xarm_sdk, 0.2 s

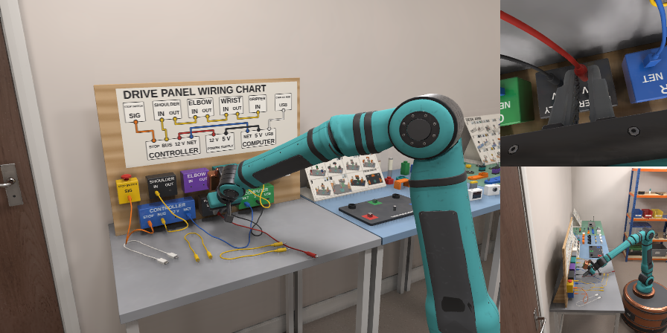R 714 445 76, 72 17 -68, -23 97 0, 11. Camera -416 562 517, 95 -20 -24, -22 -98 -4
arm.set_servo_cartesian([714.2, 445.4, 76.2, -179.9, 47.4, -166.6])
arm.set_gripper_position(83)

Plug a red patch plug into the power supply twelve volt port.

arm.set_servo_cartesian([745.3, 454.0, 64.6, -179.9, 47.7, -167.4])
arm.set_gripper_position(0)
